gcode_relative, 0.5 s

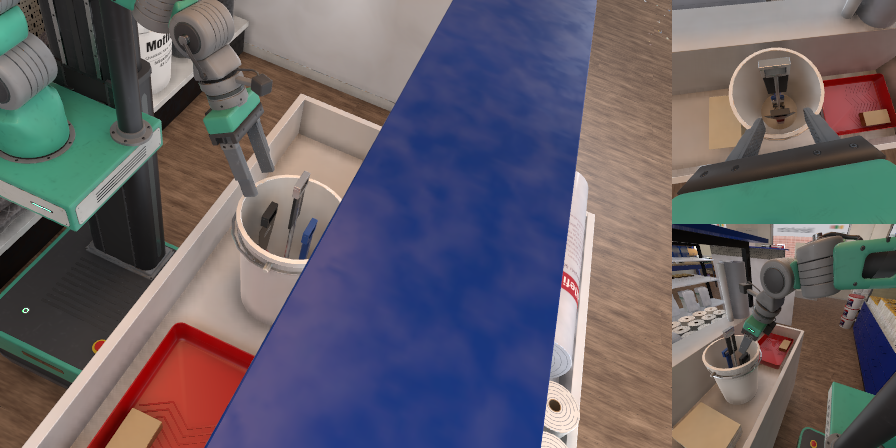R 71 521 326, 9 48 -87, 99 6 13, 67. Camera 688 773 1019, -65 -10 -76, -36 91 19

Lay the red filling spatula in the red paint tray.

G91 G1 X-16.6 Y8.0 Z-2.5 A0.9 B5.2 C-3.5 S67.0
